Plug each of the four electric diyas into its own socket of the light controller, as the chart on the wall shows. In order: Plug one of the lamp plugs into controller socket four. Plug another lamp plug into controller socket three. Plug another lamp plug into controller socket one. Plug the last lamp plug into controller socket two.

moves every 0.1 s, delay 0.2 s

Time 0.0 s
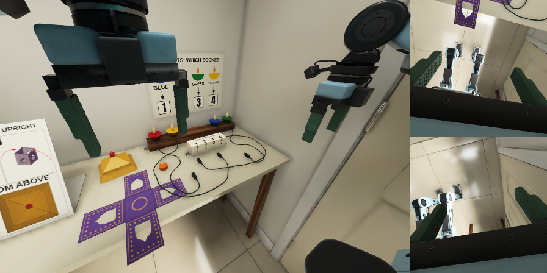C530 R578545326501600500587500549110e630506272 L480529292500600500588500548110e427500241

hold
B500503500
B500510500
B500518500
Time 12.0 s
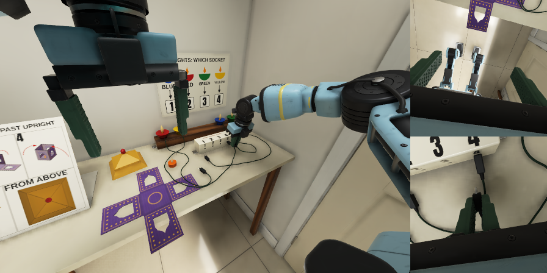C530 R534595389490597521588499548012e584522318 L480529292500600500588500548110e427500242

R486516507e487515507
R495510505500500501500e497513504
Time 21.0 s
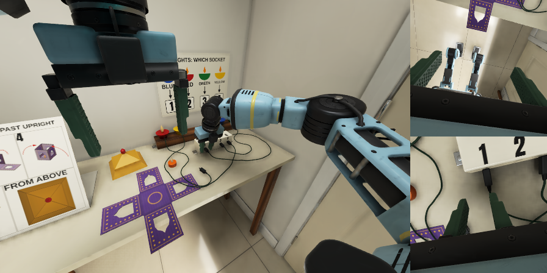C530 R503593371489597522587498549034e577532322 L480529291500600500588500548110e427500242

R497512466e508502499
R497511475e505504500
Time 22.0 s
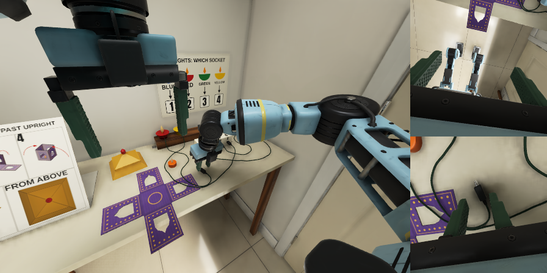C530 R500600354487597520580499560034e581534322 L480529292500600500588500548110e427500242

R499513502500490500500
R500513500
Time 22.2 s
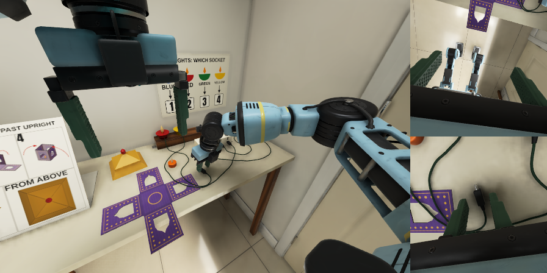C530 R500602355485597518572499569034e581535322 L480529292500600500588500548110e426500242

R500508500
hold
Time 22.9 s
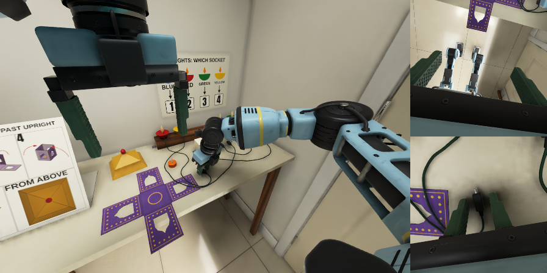C530 R500606355484597517570499572019e581537322 L480529292500600500588500548110e427500242

hold
hold
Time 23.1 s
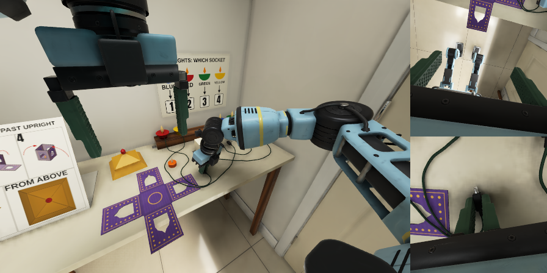C530 R500606355484597517570499572012e581537322 L480529292500600500588500548110e427500242

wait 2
R502488504500501500500
R506477510500502500500
R512472521500506500500
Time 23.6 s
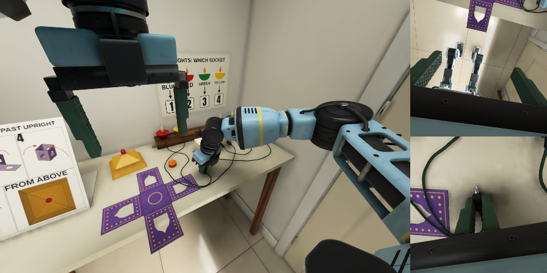C530 R500604356484597517570499571012e581536322 L480529292500600500588500548110e427500242

R518475531500510500500e505495498
R523484539500512500500e504500499
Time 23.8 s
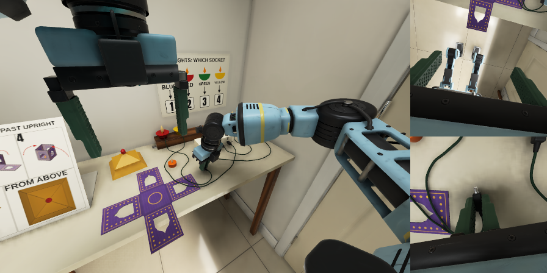C530 R503598360485597518573499569012e582534322 L480529292500600500588500548110e427500242

R525495542501512499500e501503500
R524503544501512499500
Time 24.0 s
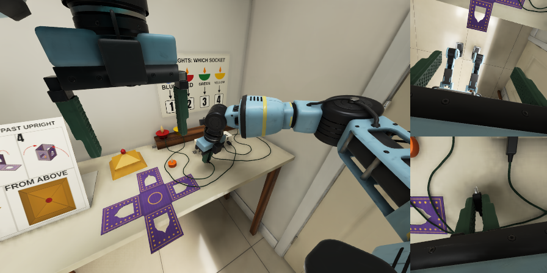C530 R506594366486597518577499564012e583533321 L480529292500600500588500548110e427500242

R521508542501512500500
R513514531501508500500
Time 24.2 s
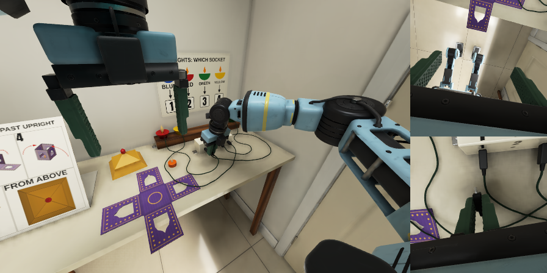C530 R513594377489597520584498555012e582534322 L480529291500600500588500548110e427500242

R504517519
R499513508
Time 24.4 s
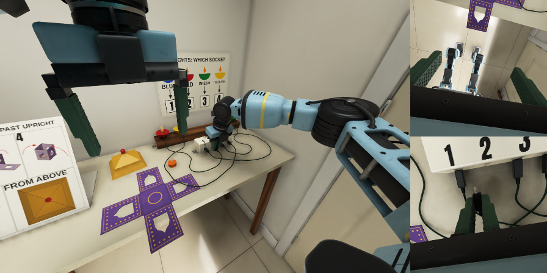C530 R516597384490597521587499549012e580536322 L480529291500600500588500548110e427500241

hold
R500500500
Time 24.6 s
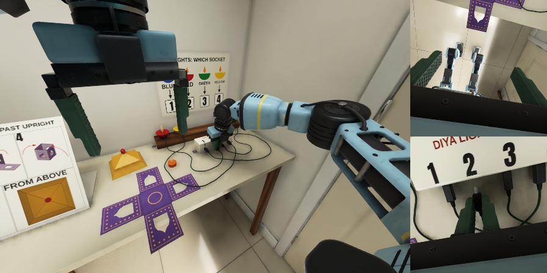C530 R516599386490597522587498549012e578537323 L480529291500600500588500548110e427500241

hold
R500500501
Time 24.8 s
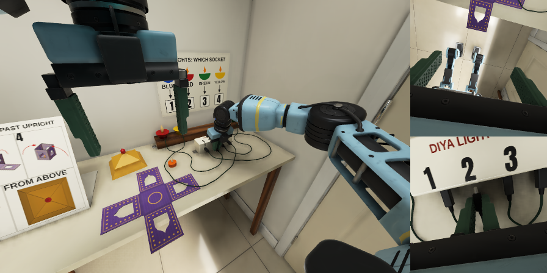C530 R516600387490597522587498549012e578537323 L480529291500600500588500548110e427500241

R498501503499501500500
R497501506
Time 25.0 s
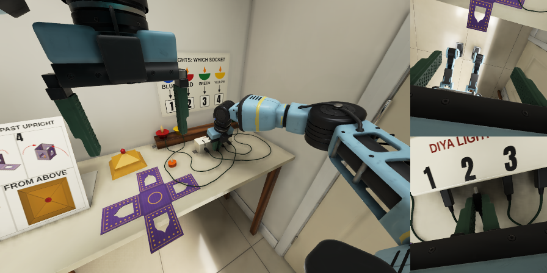C530 R516600387490597522587498549012e578537323 L480529291500600500588500548110e427500241

R495500509
R494500510
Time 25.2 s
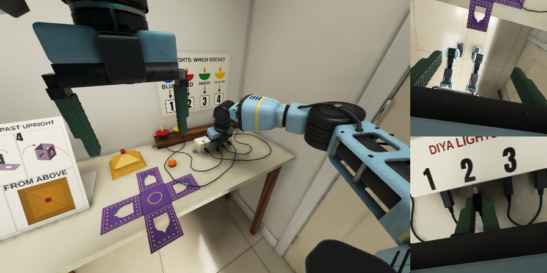C530 R515600387490597521588498548012e576538323 L480529291500600500588500548110e427500242

R494500511
R494501512
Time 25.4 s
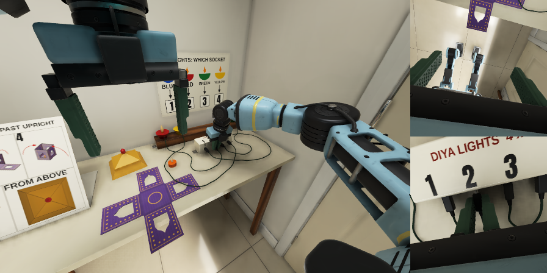C530 R515600389491597520588498548012e573538324 L480529291500600500588500548110e427500242

R495501510
hold
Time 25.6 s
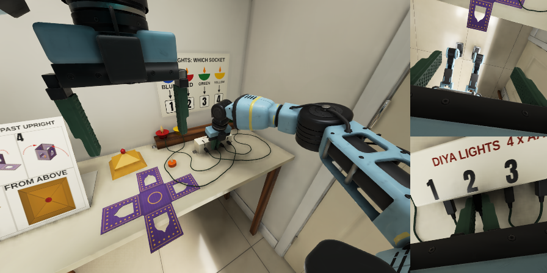C530 R514600391491598520588498548012e571539324 L480529292500600500588500548110e427500242

R499500504
R501500499
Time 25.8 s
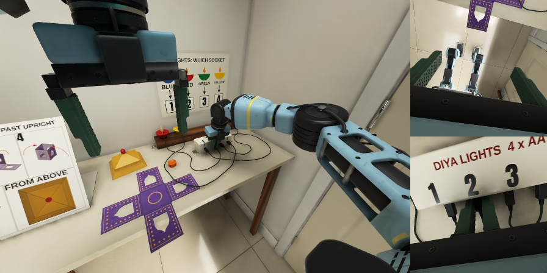C530 R514600391491598519588498548012e571539324 L480529292500600500588500548110e427500242

hold
R500500499
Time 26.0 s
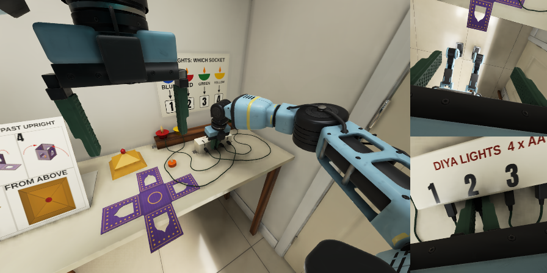C530 R514600390491598520588498548012e573538324 L480529291500600500588500548110e427500242

R500500499
hold
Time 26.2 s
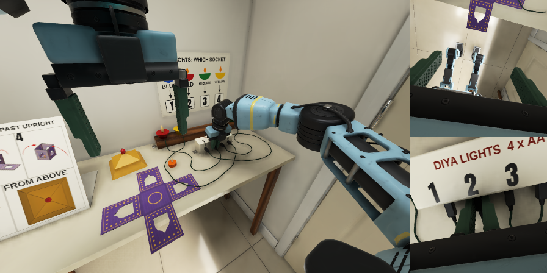C530 R514600390490597521588498548012e573538323 L480529291500600500588500548110e427500241

R500500499500499500522
hold
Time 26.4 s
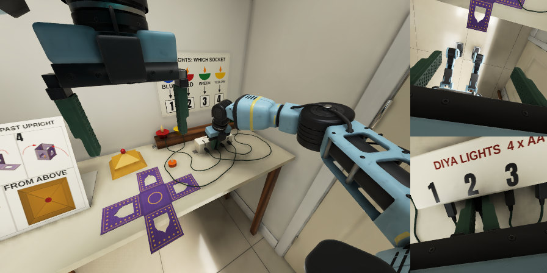C530 R514600390490597522588498548012e574538323 L480529291500600500588500548110e427500241

hold
hold
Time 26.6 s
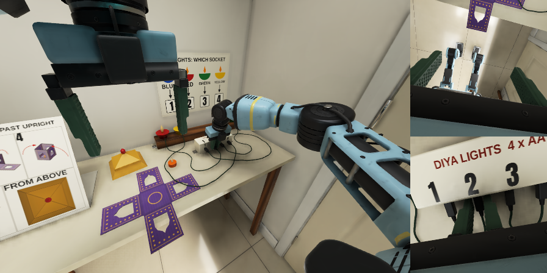C530 R514600390490597521587498549034e574538323 L480529291500600500588500548110e427500242

R501498500
R501487498
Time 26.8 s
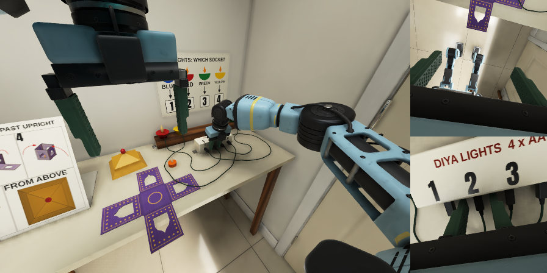C530 R514600390490597521587498549034e574538323 L480529291500600500588500548110e427500241

R502473496500501500500
R504460491
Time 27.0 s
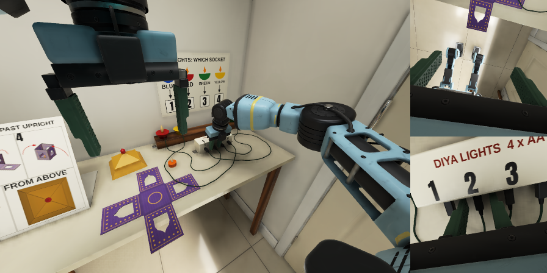C530 R514596389490597521587498549034e574537323 L480529291500600500588500548110e427500241

R507455485
R509457482e519483493
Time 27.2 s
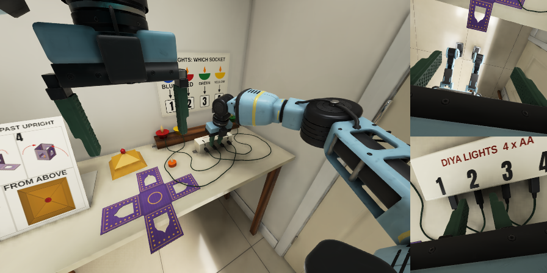C530 R515590388490597522588498548034e576533322 L480529291500600500588500548110e427500241

R509465483
R505480490
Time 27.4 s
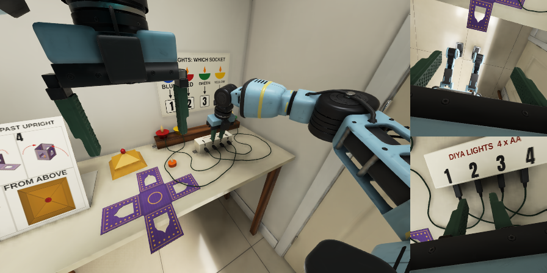C530 R517580384490597522588498548034e580529321 L480529291500600500588500548110e427500242

R502493497
R500500500
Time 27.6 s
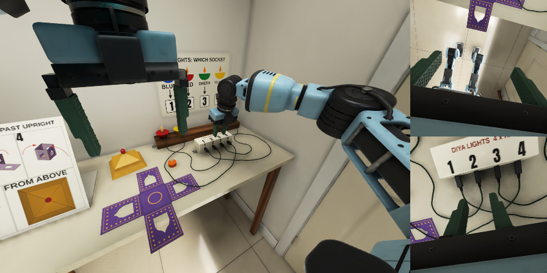C530 R518575381490597522588498548034e583527320 L480529291500600500588500548110e427500242

hold
hold
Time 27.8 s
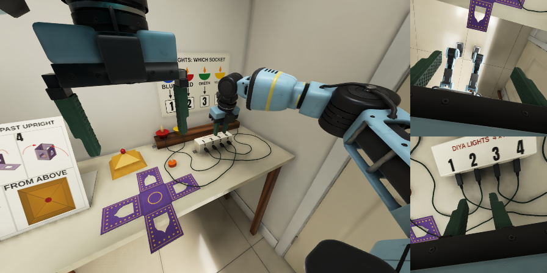C530 R518575381490597521588498548034e583527320 L480529291500600500588500548110e427500241

hold
hold
